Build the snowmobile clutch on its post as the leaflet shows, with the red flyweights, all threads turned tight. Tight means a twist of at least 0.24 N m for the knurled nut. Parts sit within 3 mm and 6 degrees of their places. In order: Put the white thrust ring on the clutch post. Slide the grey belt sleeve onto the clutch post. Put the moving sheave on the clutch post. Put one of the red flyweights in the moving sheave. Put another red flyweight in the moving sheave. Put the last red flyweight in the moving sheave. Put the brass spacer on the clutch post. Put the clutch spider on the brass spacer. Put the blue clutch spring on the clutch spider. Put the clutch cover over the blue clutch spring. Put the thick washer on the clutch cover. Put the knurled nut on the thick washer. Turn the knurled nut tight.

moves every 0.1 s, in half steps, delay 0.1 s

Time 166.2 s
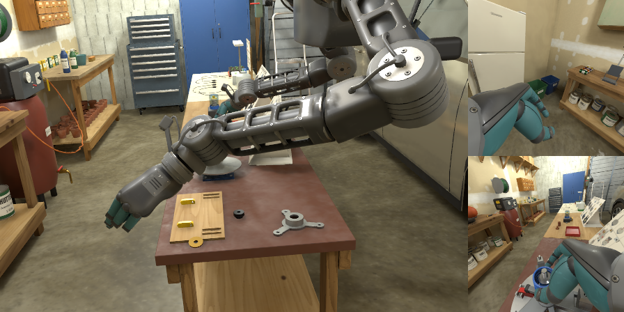C520 R473622678438578497494500600027t516517624i516574625m507545562r490544555e588559630 L441596435441574531546500589011t515472624i515435626m506457574r490459566e562535410

R500516500
R500510500
hold
hold
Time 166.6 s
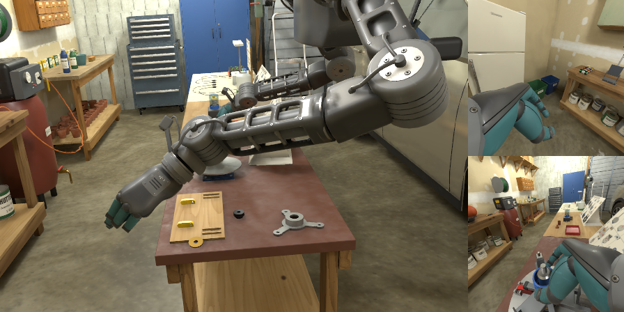C520 R473625678438578497494500600027t516517624i516574625m507545562r490544555e587560628 L441596435441574531546500589011t515472624i515435626m506457574r490459566e562535410

hold
hold
Rt500509499i500491499
R500498500t499500500i500499500
Rt500498500i500502500
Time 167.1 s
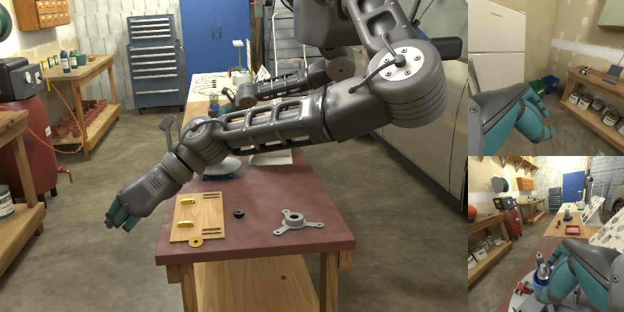C520 R473624679438578497494500600028t516517624i515574626m507545562r490544555e587560628 L441596435441574531546500589011t515472624i515435626m506457574r490459566e562535410

Rt501496500i501504500
Rt501491500i501511500m500499503r500499502
Rt500487500i500514500m500499507r500497506
R500498500t499491500m500498507r500497506
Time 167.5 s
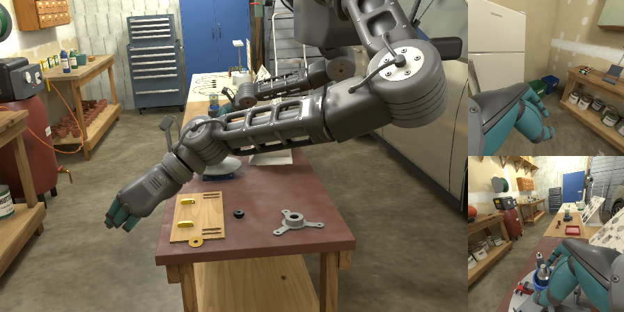C520 R473624679438578497494500600039t516509624i516583626m507544564r490543557e587560628 L441596435441574531546500589011t515472624i515435626m506457574r490459566e562535410

R500494500t499496500m500500506r500498506
R500476500500498500500m500500505r500500505
R500452502500496500500
R501426504500488500500r500500502e531456552
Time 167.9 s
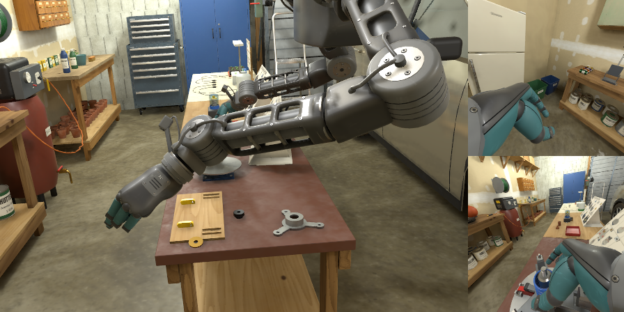C520 R473621678438579496494500600049t515503624i516590626m507543573r490540565e588559629 L441596435441574531546500589011t515472624i515435626m506457574r490459566e562535410

R504416499500476502500e540432573
R519438479500466502500
R539472456498462502500
R556508434498460500500
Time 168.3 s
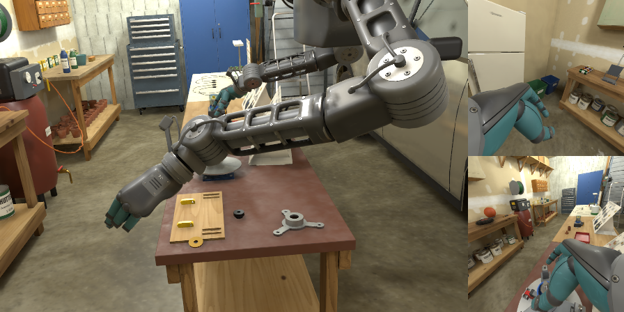C520 R475607676439578486476499597049t515503624i515590626m507543574r490540566e595548641 L441596436441574531546500589011t515472624i515435626m506457574r490459566e562535410

R565528425498460500500
R570538418496460503500
R568538422496462503500
R551528443498472502500
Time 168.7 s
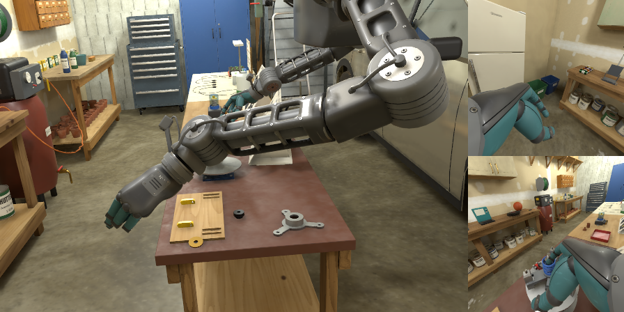C520 R487611662444577470453500588049t515503624i515590626m507543574r490540566e606535641 L441596435441574531546500589011t515472624i515435626m506457574r490459566e562535410

R530516466500482500500
R517510478500488500500e507494495
R518510481498490500500e508500487
R517512479498490500500e509504479
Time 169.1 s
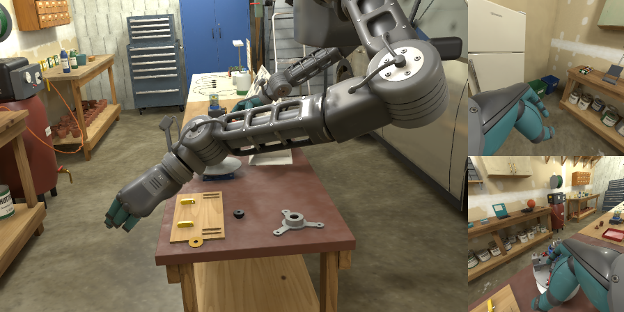C520 R495616652449577461439500579049t515503624i515590626m507543574r490540566e609531640 L441596435441574531546500589011t515472624i515435626m506457574r490459566e562535410

R517510479500490500500e508502481
R516510482500490500500e508502481
R518510481500490500500e508502483
R517510479500490500500e509504479
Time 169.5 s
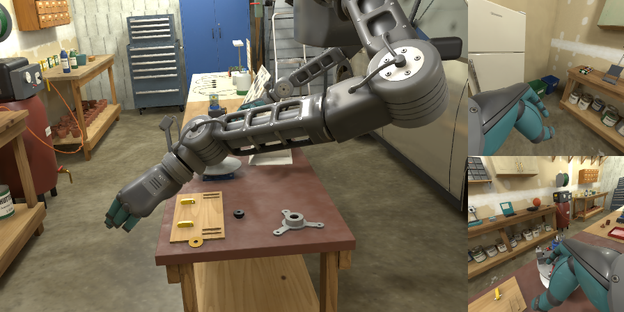C520 R499618648452577457434501575049t515503624i515590626m507543574r490540566e611531636 L441596435441574531546500589011t515472624i515435626m506457574r490459566e562535410

R519512477500488500500e509504477
R521512477500488500500e507502479
R521512477500488500500e507502477
R521512475500488500500e508508469
